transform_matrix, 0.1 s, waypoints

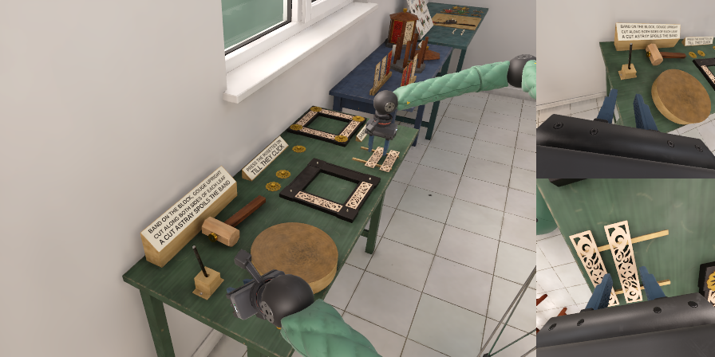R 726 -452 822, 0 0 -100, 100 0 0, 48. L 728 527 994, 71 -34 -61, -43 -90 0, 30. Base. Camera 375 1006 1688, 42 -71 -57, -86 -50 -1
right matrix: 0.000 1.000 0.002 0.726 1.000 0.000 -0.004 -0.452 -0.004 0.002 -1.000 0.822; gripper: 0.048
left matrix: 0.555 -0.428 0.713 0.728 -0.261 -0.904 -0.340 0.527 0.790 0.002 -0.613 0.994; gripper: 0.030
base: 0.000 0.000 0.000

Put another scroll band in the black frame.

right matrix: -0.007 1.000 0.000 0.726 1.000 0.007 0.000 -0.452 0.000 0.000 -1.000 0.818
left matrix: 0.555 -0.430 0.712 0.727 -0.261 -0.903 -0.342 0.527 0.790 0.003 -0.614 0.994
base: 0.000 0.000 0.001
